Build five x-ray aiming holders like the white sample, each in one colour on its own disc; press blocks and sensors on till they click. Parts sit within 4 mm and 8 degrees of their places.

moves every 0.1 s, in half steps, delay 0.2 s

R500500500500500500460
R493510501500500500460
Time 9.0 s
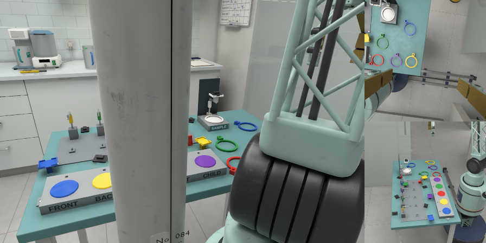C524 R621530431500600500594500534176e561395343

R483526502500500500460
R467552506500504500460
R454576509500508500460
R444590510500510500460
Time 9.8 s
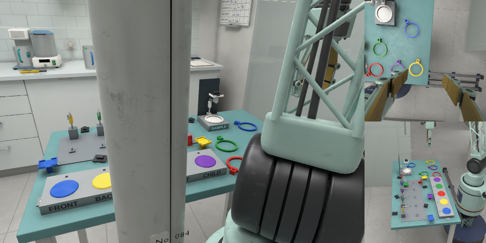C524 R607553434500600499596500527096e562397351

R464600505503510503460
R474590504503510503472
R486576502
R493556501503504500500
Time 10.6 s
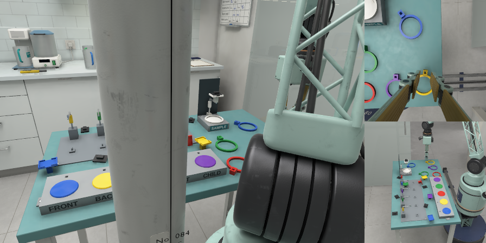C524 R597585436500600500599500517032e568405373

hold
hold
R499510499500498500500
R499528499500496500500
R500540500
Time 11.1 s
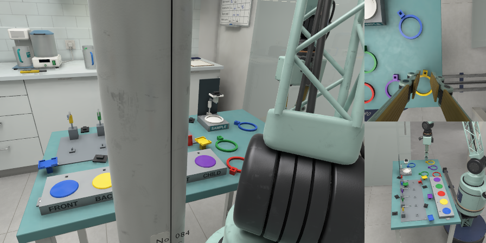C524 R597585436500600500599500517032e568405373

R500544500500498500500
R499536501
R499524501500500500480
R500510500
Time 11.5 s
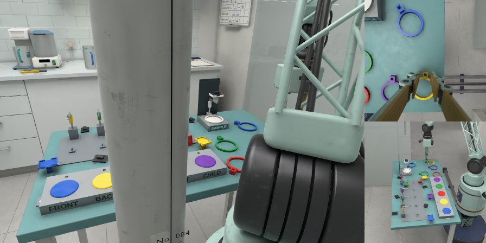C524 R597593436500600500598500519032e571408379

R501504499
hold
R500502500
hold
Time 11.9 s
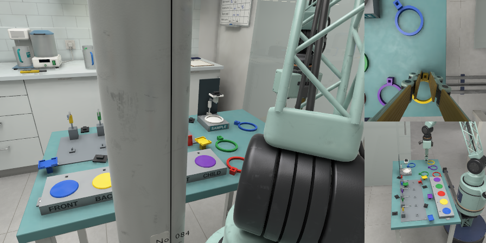C524 R597596436500600500598500519018e572409382

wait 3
R500484500
R500466500
R500448500
R501446501
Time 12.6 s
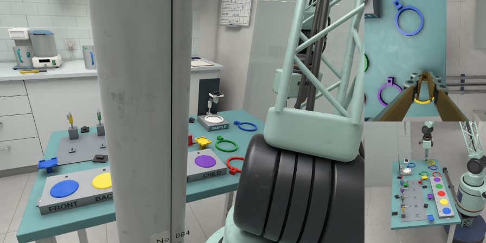C524 R597595436500600500598500519015e572409381

R500456500
R500474500
R500490500
hold
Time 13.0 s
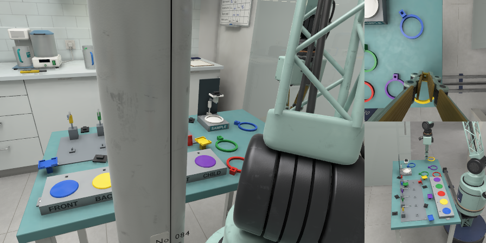C524 R597584436500600500598500519015e568404372

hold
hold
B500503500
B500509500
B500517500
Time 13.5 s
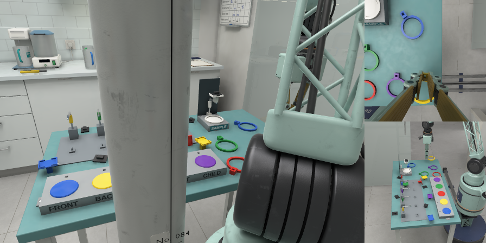C524 R597583436500600500598500519015e567404371

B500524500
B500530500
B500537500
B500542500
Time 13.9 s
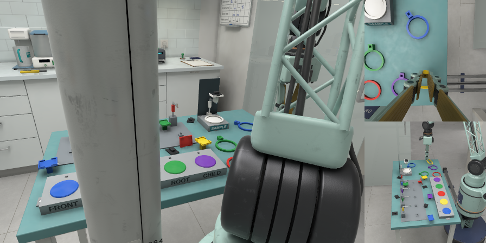C524 R591583434500600500598500519015e562404369

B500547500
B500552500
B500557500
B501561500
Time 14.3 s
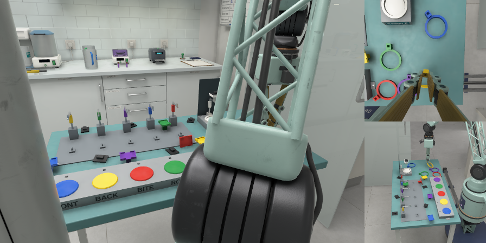C524 R574583428500600500598500519015e545404363

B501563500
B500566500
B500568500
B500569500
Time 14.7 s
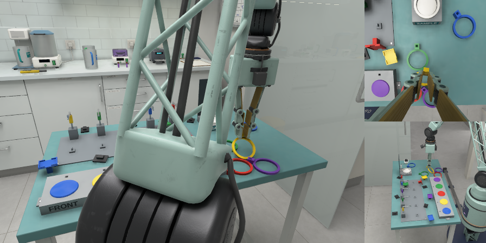C524 R550583419500600500598500519015e521404355

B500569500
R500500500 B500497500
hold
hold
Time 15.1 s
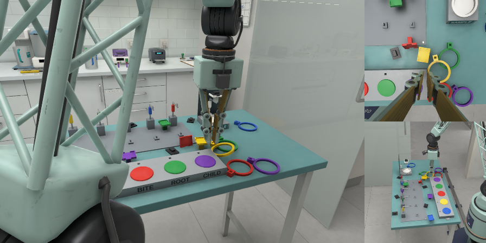C524 R522583409500600500598500519012e493404344

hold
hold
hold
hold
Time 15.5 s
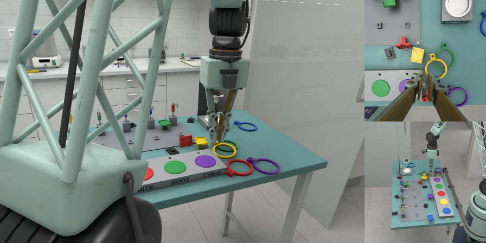C524 R530583412500600500598500519012e502404348

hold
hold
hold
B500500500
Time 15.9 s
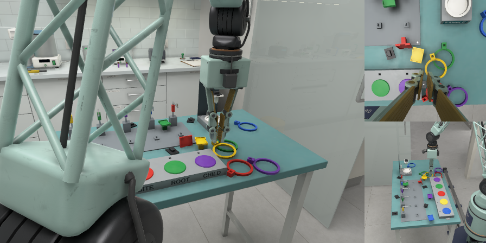C524 R531583412500600500598500519012e501404347

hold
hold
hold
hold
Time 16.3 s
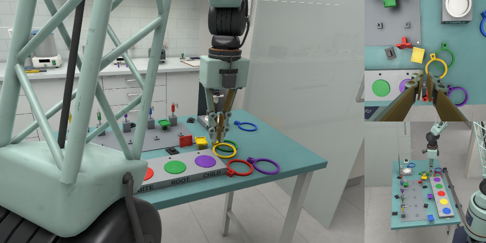C524 R530583412500600500598500519012e501404347

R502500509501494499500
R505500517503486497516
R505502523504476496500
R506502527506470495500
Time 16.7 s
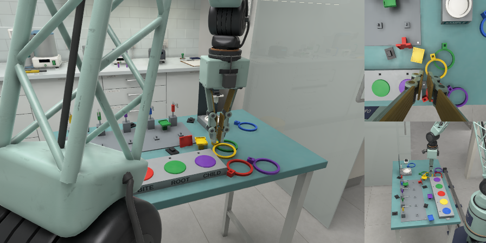C524 R531583412500600500598500520012e501404348

R504502529507466496500
R506502527507466496500
R505502523507470496500
R505500520509478498500
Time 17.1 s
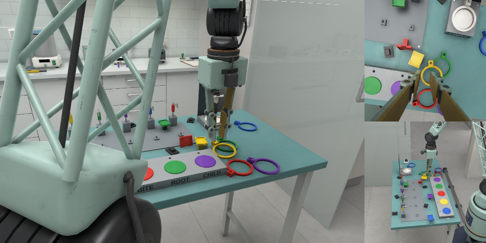C524 R532583418503600504591496540028e501405349

R503500519504486499500
R502500514503492500500
R501502510
hold
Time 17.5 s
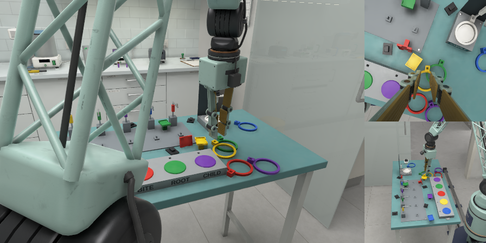C524 R533584422503600509583492555028e501405350

hold
hold
R501516501
R501534504500502500500
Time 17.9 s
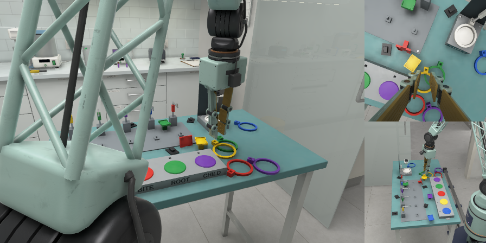C524 R533584424503600509582492557028e501405351

R503544506
R501542504
R501532501
R501518501501500499484
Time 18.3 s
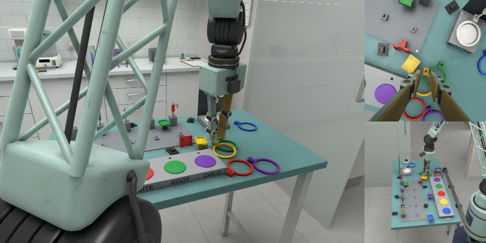C524 R533590424503600509583492556028e504408356

R500506500
hold
hold
hold
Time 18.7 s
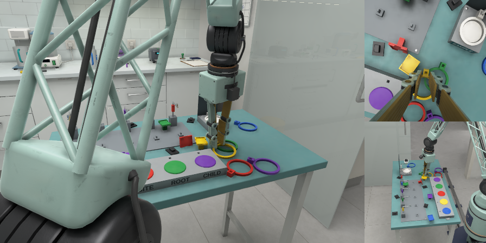C524 R533594425503599510583492556018e505410359

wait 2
R501486501
R501466501
R500448500
R500444500
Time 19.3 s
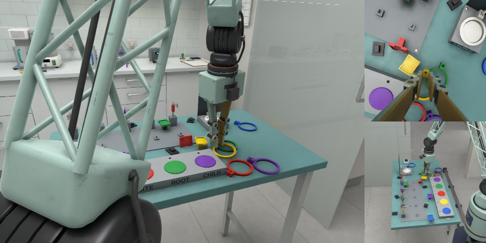C524 R533594425504599510583491556015e505410358

R499456499
R500474500
R501490501
hold
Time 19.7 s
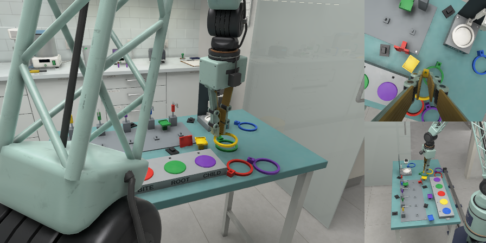C524 R533583425504599510583491556015e501405350

hold
hold
B500502500
B500510500
B500521500
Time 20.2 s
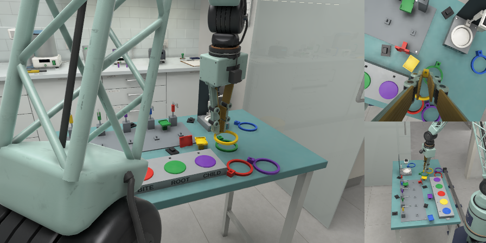C524 R534581425504599510583492556015e501405349

B500532500
B500541501
B500549501
B500555500
